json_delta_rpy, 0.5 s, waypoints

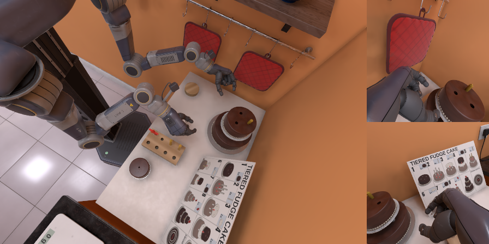R 495 -71 214, 61 38 -69, 54 -84 1, 12, tips 15 28 124, 15 67 126, 7 43 74, -10 40 66, -21 39 60. L 614 149 217, 53 -64 -56, -76 -65 0, 35, tips 15 -12 125, 15 -82 125, 6 -43 74, -10 -40 66, -21 -39 59. Base. Camera 461 -346 851, -1 40 -92, 96 25 10

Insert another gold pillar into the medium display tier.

{"right": {"position": {"x": -89.5, "y": -63.1, "z": -90.6}, "rotation": {"roll": -0.4, "pitch": -0.1, "yaw": -6.9}, "grip": 0.12, "thumb": {"thumb_x": -0.1, "thumb_y": 0.2, "thumb_z": 0.0}, "index": {"index_x": -0.3, "index_y": -0.9, "index_z": -0.1}, "middle": {"middle_x": 0.0, "middle_y": 0.1, "middle_z": 0.2}, "ring": {"ring_x": -0.1, "ring_y": 0.2, "ring_z": -0.7}, "little": {"little_x": 0.4, "little_y": -0.1, "little_z": 0.1}}, "left": {"position": {"x": -0.1, "y": -0.1, "z": 0.1}, "thumb": {"thumb_x": 0.0, "thumb_y": 0.1, "thumb_z": 0.0}, "index": {"index_x": -0.1, "index_y": 0.3, "index_z": 0.0}, "middle": {"middle_x": 0.0, "middle_y": 0.0, "middle_z": 0.8}, "ring": {"ring_x": 0.0, "ring_y": 0.0, "ring_z": -0.2}, "little": {"little_x": 0.2, "little_y": 0.0, "little_z": 0.0}}}
